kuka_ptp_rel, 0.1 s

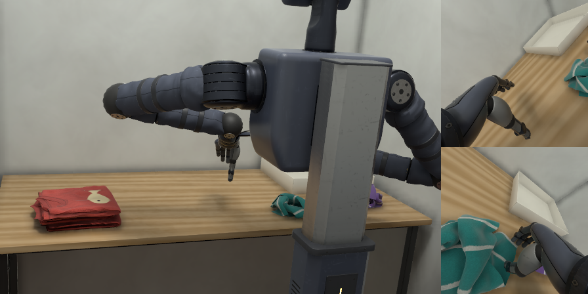R joints -5 47 -34 131 -1 -80 68, 379 -243 34, 1 0 -100, 96 -28 1, 46, tips 15 16 124, 21 77 126, 4 77 125, -13 78 121, -28 80 109. L joints 72 40 -106 134 11 -75 89, 424 55 137, 20 -7 -98, -92 34 -21, 96, tips 15 12 123, 21 -105 125, 4 -106 125, -13 -107 122, -28 -103 103. Torso joints 730. Base. Camera -1078 632 610, 91 -33 -24, -32 -95 7

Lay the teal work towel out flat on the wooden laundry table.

R: PTP_REL {A1 -0.26, A2 -0.06, A3 -0.20, A4 -0.46, A5 -0.37, A6 0.68, A7 -0.02}
R: GRIP(46.2)
